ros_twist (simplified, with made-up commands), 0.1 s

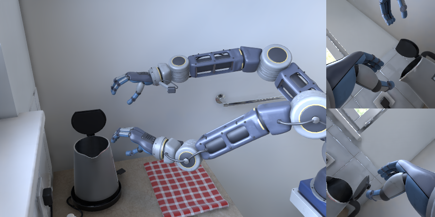R 810 -504 364, 65 2 -76, 76 -3 65, 50, tips 13 8 105, 18 71 105, 3 71 105, -10 71 103. L 837 -353 271, 65 -48 -58, -47 35 -81, 45, tips 12 -10 104, 17 -68 105, 3 -68 105, -10 -69 102. Camera 937 435 780, -25 -86 -44, -96 27 0

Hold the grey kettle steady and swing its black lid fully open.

right_twist: {linear: {x: 0.000, y: 0.001, z: 0.000}, angular: {x: 0.00, y: 0.00, z: 0.00}}
right_gripper: {position: 0.050}
right_thumb: {thumb_x: 0.000, thumb_y: 0.000, thumb_z: 0.000}
right_index: {index_x: 0.000, index_y: 0.000, index_z: 0.000}
right_middle: {middle_x: 0.000, middle_y: 0.000, middle_z: 0.000}
right_ring: {ring_x: 0.000, ring_y: 0.000, ring_z: 0.000}
left_twist: {linear: {x: 0.000, y: 0.001, z: 0.000}, angular: {x: 0.00, y: 0.00, z: 0.00}}
left_gripper: {position: 0.045}
left_thumb: {thumb_x: 0.000, thumb_y: 0.000, thumb_z: 0.000}
left_index: {index_x: 0.000, index_y: 0.000, index_z: 0.000}
left_middle: {middle_x: 0.000, middle_y: 0.000, middle_z: 0.000}
left_ring: {ring_x: 0.000, ring_y: 0.000, ring_z: 0.000}
